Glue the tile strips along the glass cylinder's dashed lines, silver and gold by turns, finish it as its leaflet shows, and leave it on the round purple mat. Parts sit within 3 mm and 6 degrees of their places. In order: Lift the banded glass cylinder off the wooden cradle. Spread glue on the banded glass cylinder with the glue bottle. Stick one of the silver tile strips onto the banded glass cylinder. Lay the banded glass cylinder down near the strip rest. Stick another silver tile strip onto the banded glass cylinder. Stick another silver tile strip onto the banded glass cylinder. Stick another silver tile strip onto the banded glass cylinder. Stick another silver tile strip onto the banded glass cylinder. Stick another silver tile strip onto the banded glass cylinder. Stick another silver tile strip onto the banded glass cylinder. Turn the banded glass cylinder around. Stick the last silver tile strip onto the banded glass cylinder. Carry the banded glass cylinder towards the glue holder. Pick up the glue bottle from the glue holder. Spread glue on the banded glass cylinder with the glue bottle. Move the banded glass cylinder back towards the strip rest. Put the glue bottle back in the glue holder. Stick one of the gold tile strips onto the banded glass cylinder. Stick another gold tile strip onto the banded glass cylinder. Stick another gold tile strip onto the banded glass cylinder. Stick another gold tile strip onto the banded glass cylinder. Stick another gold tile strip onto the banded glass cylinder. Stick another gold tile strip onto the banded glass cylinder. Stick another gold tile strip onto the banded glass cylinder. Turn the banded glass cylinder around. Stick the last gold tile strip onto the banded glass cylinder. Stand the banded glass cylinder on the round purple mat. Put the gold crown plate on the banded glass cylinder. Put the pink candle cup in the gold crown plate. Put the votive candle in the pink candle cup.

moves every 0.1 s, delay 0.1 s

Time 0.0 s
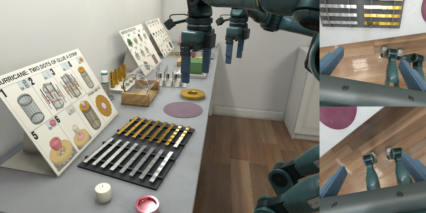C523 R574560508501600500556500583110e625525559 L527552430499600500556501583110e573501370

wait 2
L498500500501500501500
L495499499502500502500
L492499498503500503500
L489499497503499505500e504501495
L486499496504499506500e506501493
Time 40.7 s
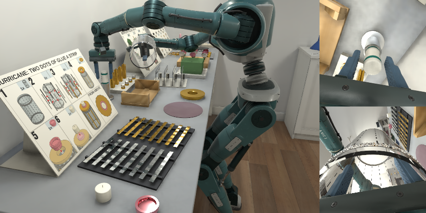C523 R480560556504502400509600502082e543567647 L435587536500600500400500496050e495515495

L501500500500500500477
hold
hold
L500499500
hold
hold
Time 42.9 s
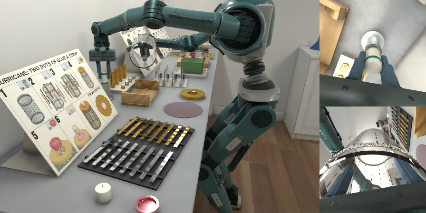C523 R480560556504502400509600502082e543567647 L435587536500600500400500496029e495515495

L500474500
L500463499
L501457500
L503451502
L507448504
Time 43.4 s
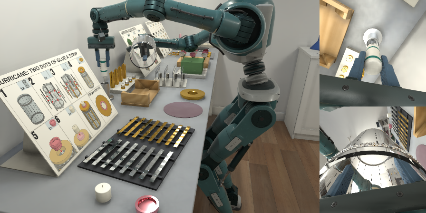C523 R480560556504502400509600502082e543567647 L435570536500600500400500496029e497508494

L515446508
L523446513e512468501
L527446515e514468502
L528447516e514471503
L531450517
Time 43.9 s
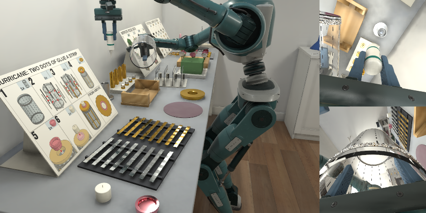C523 R480560556504502400509600502082e543567647 L445542542500600500400500496029e502493494

L534454519
L538461522
L541469524
L544478525
L545485525
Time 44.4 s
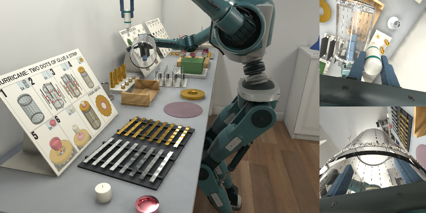C523 R480560556504502400509600502082e543567647 L465521554500600500400500496029e510480496

L539492521e513485504
L530497516
L516500509
L505500503
hold
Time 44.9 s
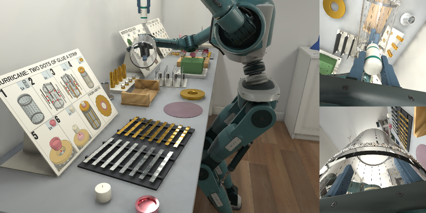C523 R480560556504502400509600502082e543567647 L480518563500600500400500496029e516474498

L500500500
hold
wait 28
L499504500499499500500
L498510499499498500500
L499515500
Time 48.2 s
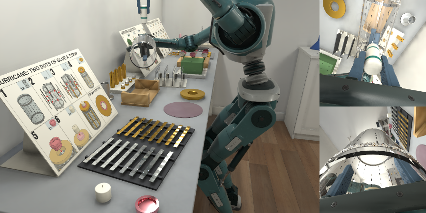C523 R480560556504502400509600502082e543567647 L480518563500600500400500496029e515474498

L500515500
L500510500
L500502499
L500495498
L501490493
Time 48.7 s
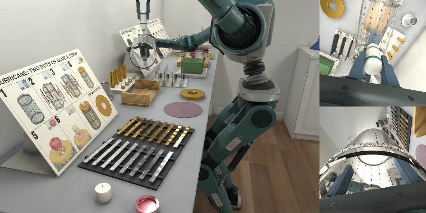C523 R480560556504502400509600502082e543567647 L479524563500600500400500495029e514475497

L502490477
L502495461
L501500455
L502503461e507500465
L501507478
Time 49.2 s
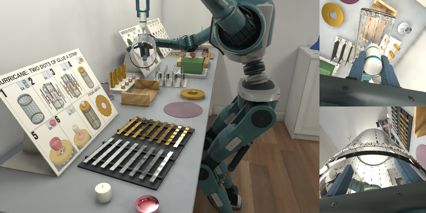C523 R480560556504502400509600502082e543567647 L480521549500600500400500495029e516475484

L501510493
R500498500 L500508500
L500502500
L501494500
R501497500498500498500 L501489500
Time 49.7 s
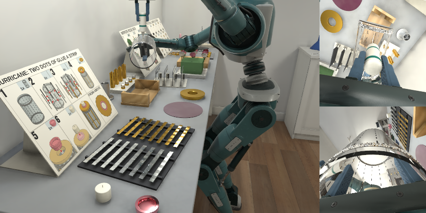C523 R480560556504502400509600502082e543567647 L480524543500600499400500495029e517475478

R501498500498500487500
R500499500499500475500 L500497500
R500498500500500465500
R500498500500500461500e497489506
R500498500500500463500
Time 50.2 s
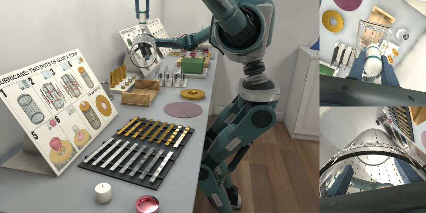C523 R480559556504501400541591503082e542565648 L480522543500600500400500495029e517475479

R500498500500500469500 L501500500
R501499500499500482500 L501506500
L501510500
R501499500499500499500 L500508500
R500498500 L500502501
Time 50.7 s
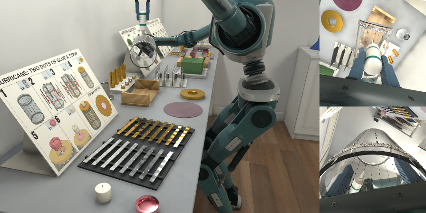C523 R480560556505501400577564504082e541561650 L480524543500600499400500495029e517475478

L500495502
L500489507
L500489523
L500494539e497496538
L499499545e497498542
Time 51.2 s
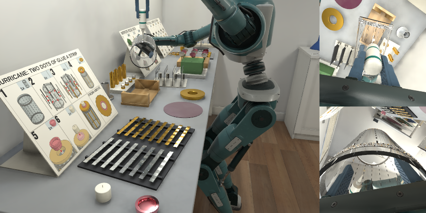C523 R480559556505502400577564505082e541561650 L480521547500600500400500495029e516475483

L499501539
L500506523
L500511508
L500508500
L500502499
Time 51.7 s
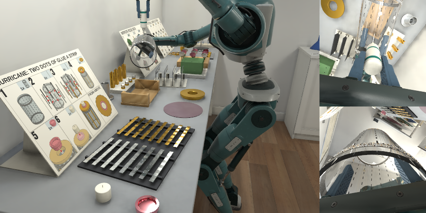C523 R480560556505502400577564505082e541561650 L479523563500600499400500495029e514475498

L501495500
R501497500498500498500 L501490500
R501498500499501487500 L501491500
R501499500500501475500
R500498500500500466500 L500499500
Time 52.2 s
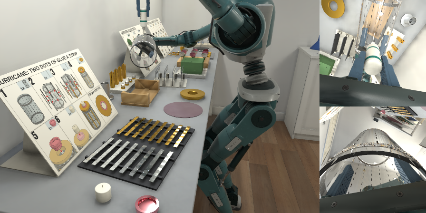C523 R480560556504501400582557504082e541561650 L479521563500600500400500495029e514475498

R500498500499500461500e497489504
R500498500499500463500
R500498500500500469500
R500499500500500482500
R501499501499500494500
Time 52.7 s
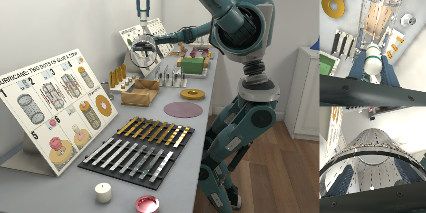C523 R480559556505501400600496505082e540555652 L479521563500600499400500495029e514475498

hold
hold
R500498499
hold
hold
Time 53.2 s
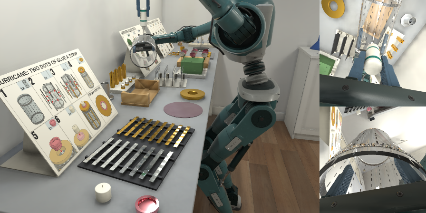C523 R480560556505501400599491505082e540555652 L479521563500600500400500495029e514475498

hold
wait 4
L500505499
L500510499501499501500
L500508499
L500502500500500500500
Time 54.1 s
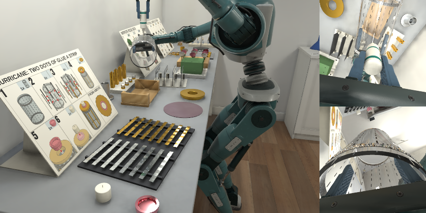C523 R480560556505501400599491505082e540555652 L479524563499600500400499494029e514475497

L500495498
L501490493
L502490477
L502495461e507495464
L502499455
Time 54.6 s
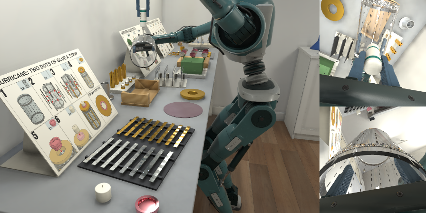C523 R480560556505501400600491505082e540555652 L479521556499600500400499494029e515474493

L503502461
L502507477
L500511492
L500508500
hold
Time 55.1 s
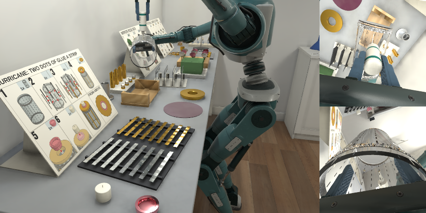C523 R480560556505501400600491505082e540555652 L480524542500600500400500494029e517475477

L501494501
R501497500498500497500 L501489500
R501498500499501486500 L501491500
R500498500500501475500
R500498500500500466500
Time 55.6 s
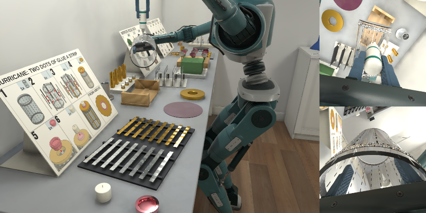C523 R480559556504501400597477504082e540554653 L480521543500600500400500494029e517475478

R500499500499500461500
R500499500500500463500e497488502
R500499500500500469500 L500501500
R500498500499500482500 L500506500
R501499500499500494500 L500510500
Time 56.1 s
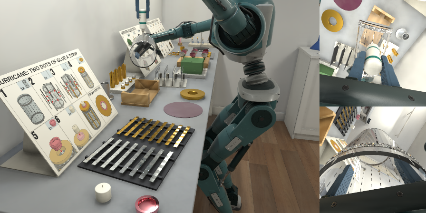C523 R480560556505501400566424502082e538548654 L480522543499600500400499494029e517475478

R501498500 L500508500
L500502501
R501497500498500500500 L501494502
L501489507
L499490523e500494523
